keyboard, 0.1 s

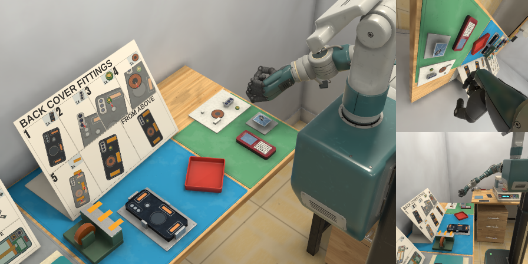R 135 1154 1367, -76 21 62, -48 46 -74, 15, tips 17 26 107, 17 68 108, 6 44 74, -10 40 66, -22 39 59. Base. Camera 1294, -1 70 71, 100 1 0

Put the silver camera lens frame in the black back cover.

> a3 f5 w3 k5 e4 j1 x1
